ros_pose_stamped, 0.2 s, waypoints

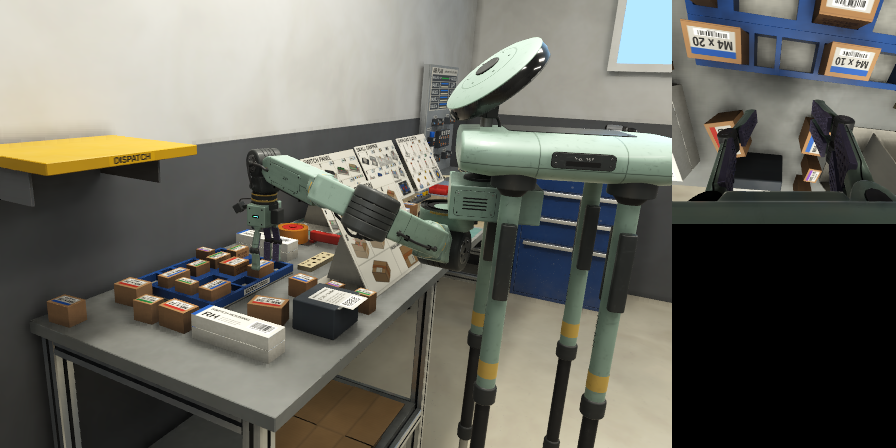R 670 80 108, 0 0 -100, -20 -98 0, 69. Base. Camera 265 1305 553, 17 -95 -26, -98 -19 4
pose: {position: {x: 0.6695, y: 0.0803, z: 0.1082}, orientation: {x: -0.995, y: 0.101, z: -0.002, w: 0.000}}
gripper: {position: 0.0685}
base: {forward: 0.0000, left: 0.0000, turn_left: 0.000}

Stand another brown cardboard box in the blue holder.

pose: {position: {x: 0.6503, y: 0.1276, z: 0.1082}, orientation: {x: -0.995, y: 0.096, z: 0.002, w: -0.001}}
base: {forward: -0.0005, left: -0.0004, turn_left: 0.000}
